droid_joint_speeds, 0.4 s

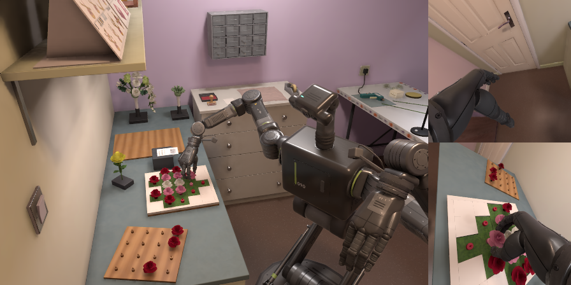R joints 79 128 -90 108 131 -45 -59, 240 -564 80, 1 0 -100, 94 34 1, 39, tips 15 19 124, 23 73 126, 6 73 125, -10 42 56, -22 41 51. L joints 115 57 -48 99 82 -115 36, 452 329 421, 0 0 -100, -100 0 0, 96, tips 15 12 123, 21 -106 124, 4 -106 125, -13 -107 122, -28 -104 102. Torso joints 180. Base. Camera 1027 518 973, -58 -66 -48, -75 67 -3

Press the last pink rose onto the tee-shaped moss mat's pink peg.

[0.02, -0.02, -0.06, -0.01, 0.00, 0.04, -0.03, 0.74, 0.000, 0.000, 0.000, 0.000, 0.000, 0.000, 0.000, 0.000, 0.000, 0.000, 0.000, 0.000, 0.000, 0.000, 0.000, 0.00, 0.00, 0.00, 0.00, 0.00, 0.00, 0.00, 0.00, 0.000, 0.000, 0.000, 0.000, 0.000, 0.000, 0.000, 0.000, 0.000, 0.000, 0.000, 0.000, 0.000, 0.000, 0.000, 0.000, 0.000, 0.000, 0.000]
